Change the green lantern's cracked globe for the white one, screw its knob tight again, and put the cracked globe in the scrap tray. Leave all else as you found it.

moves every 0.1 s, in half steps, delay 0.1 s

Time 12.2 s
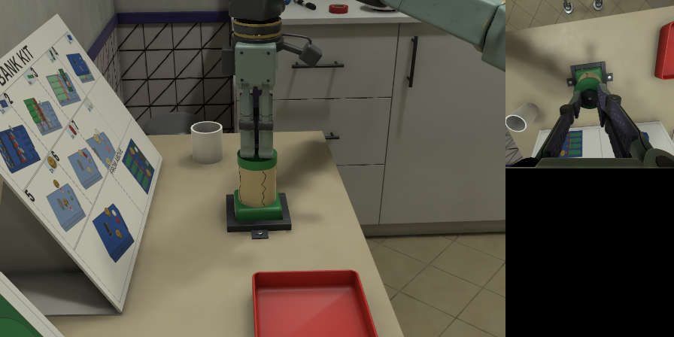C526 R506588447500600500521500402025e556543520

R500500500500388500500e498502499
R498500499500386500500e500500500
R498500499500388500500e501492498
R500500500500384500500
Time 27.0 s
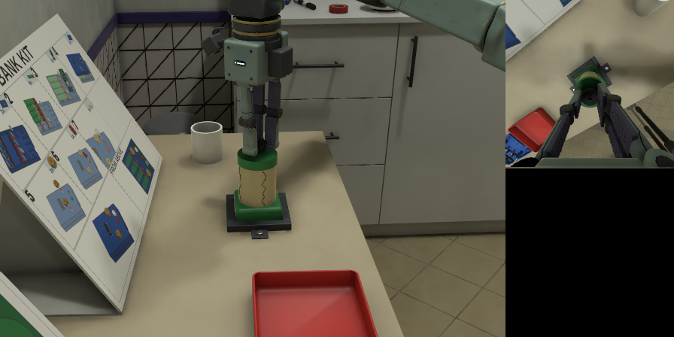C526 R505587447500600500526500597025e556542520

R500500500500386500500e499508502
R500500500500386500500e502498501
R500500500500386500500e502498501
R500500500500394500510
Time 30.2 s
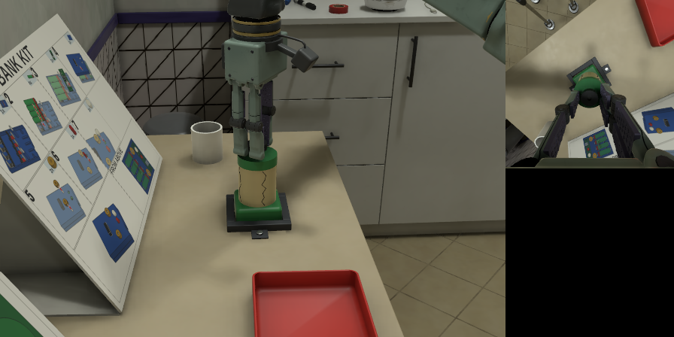C526 R505587447500600500434500425035e560530519

R500500500500614500500e499502502
R500500500502616501500e499502502
R500500500500614500500
R500500500500606500482
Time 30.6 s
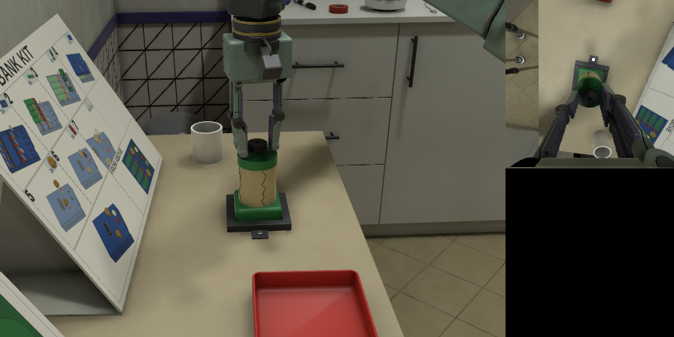C526 R506587447500600500400500498035e560530519

R500498500500568500500
hold
hold
R499500502500498500500
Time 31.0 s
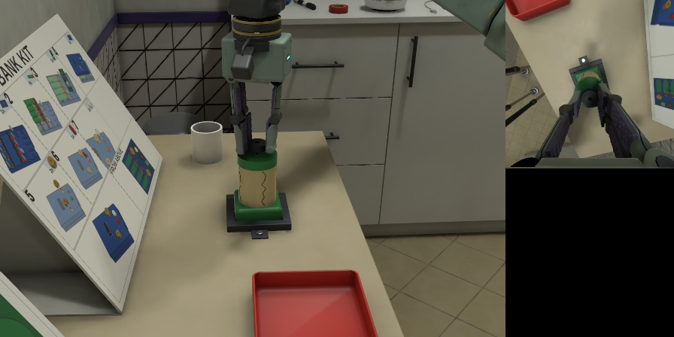C526 R506587447500600500404500527026e561527518

hold
hold
R500502500
hold
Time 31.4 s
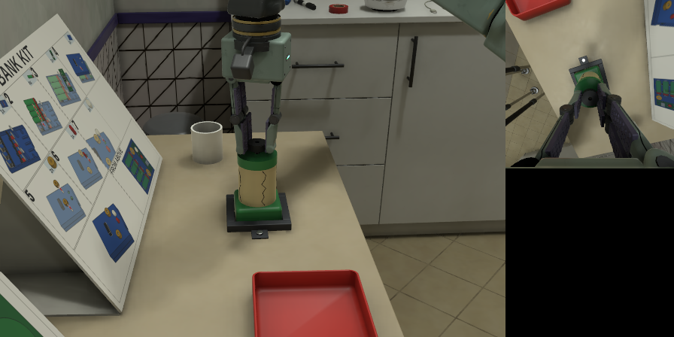C526 R506587447500600500404500527025e561528518

hold
R500500500500456500500e498510503
R500500500500412500500
R500500500500392500500e488536507
R500500500500390500500
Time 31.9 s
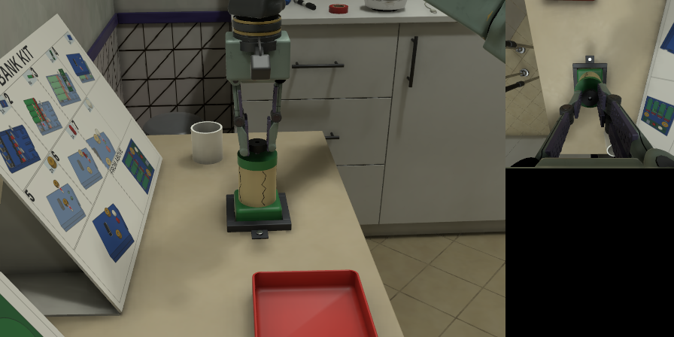C526 R506587447500600500406500467025e559532519

R500500500500388500500e488536504
R500500500500390500500
R498500499500390500500e488530500
R498500499500392500500
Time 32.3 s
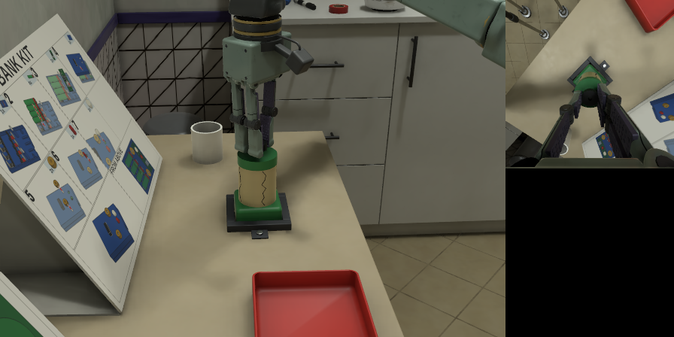C526 R506587447500600500449500414025e557539520

R500500500500390500500e491524499
R500502500500390500500e502498501
R500502500500392500500e501492498
R500502500500390500500
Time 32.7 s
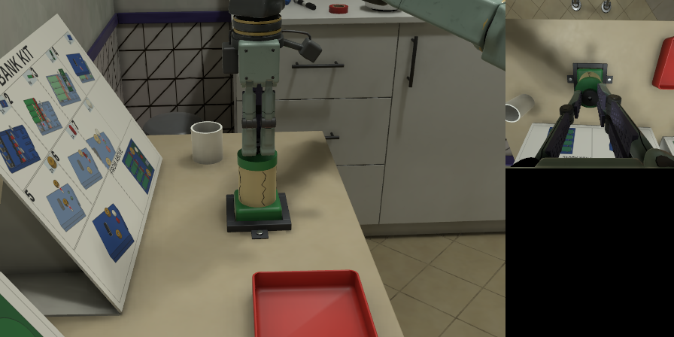C526 R506587447500600500525500403025e556541520

R500502500500390500500e502498501
R500502500500390500500e503490499
R501502498500388500500
R500502500501388498500e498496496
